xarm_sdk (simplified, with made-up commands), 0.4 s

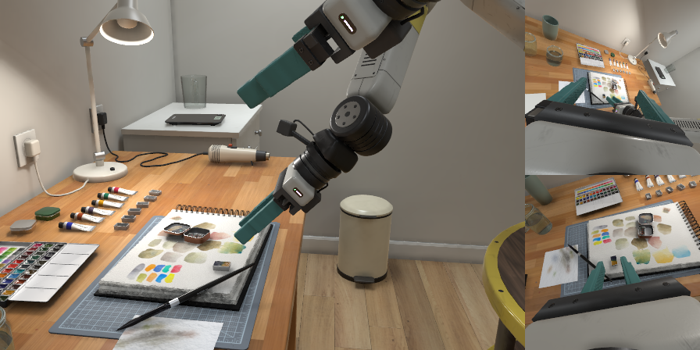R 631 -208 103, 70 0 -71, 0 -100 0, 36. L 551 15 400, 67 -55 -50, -39 -83 40, 110. Camera 498 542 445, 13 -94 -30, -99 -14 0
right.set_servo_cartesian([630.7, -208.1, 103.2, 179.8, -44.6, 0.4])
right.set_gripper_position(278)
left.set_servo_cartesian([550.5, 15.4, 400.3, 141.5, -50.1, 6.4])
left.set_gripper_position(850)

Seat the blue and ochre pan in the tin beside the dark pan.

right.set_servo_cartesian([659.9, -207.5, 66.3, 179.8, -44.6, 0.4])
left.set_servo_cartesian([550.6, 15.2, 400.2, 141.5, -50.2, 6.4])
